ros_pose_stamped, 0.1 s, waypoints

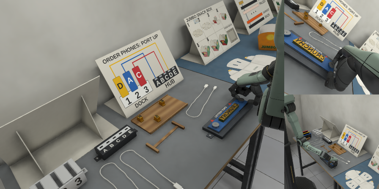R 195 -508 26, 3 -1 -100, 96 -29 3, 19, tips 22 31 128, 22 86 131, 8 52 89, -14 49 80. Base. Camera 115 356 660, 48 -68 -56, -86 -49 -14
pose: {position: {x: 0.1950, y: -0.5083, z: 0.0256}, orientation: {x: 0.804, y: 0.595, z: 0.011, w: 0.014}}
gripper: {position: 0.0187}
thumb: {thumb_x: 0.0224, thumb_y: 0.0315, thumb_z: 0.1283}
index: {index_x: 0.0221, index_y: 0.0860, index_z: 0.1314}
middle: {middle_x: 0.0080, middle_y: 0.0525, middle_z: 0.0891}
ring: {ring_x: -0.0137, ring_y: 0.0487, ring_z: 0.0800}
base: {forward: 0.0000, left: 0.0000, turn_left: 0.000}

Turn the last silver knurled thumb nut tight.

pose: {position: {x: 0.2013, y: -0.5241, z: 0.0259}, orientation: {x: 0.806, y: 0.592, z: 0.009, w: 0.009}}
gripper: {position: 0.0163}
thumb: {thumb_x: 0.0225, thumb_y: 0.0313, thumb_z: 0.1281}
index: {index_x: 0.0223, index_y: 0.0811, index_z: 0.1303}
middle: {middle_x: 0.0080, middle_y: 0.0523, middle_z: 0.0891}
ring: {ring_x: -0.0137, ring_y: 0.0487, ring_z: 0.0796}
base: {forward: 0.0001, left: 0.0000, turn_left: 0.000}
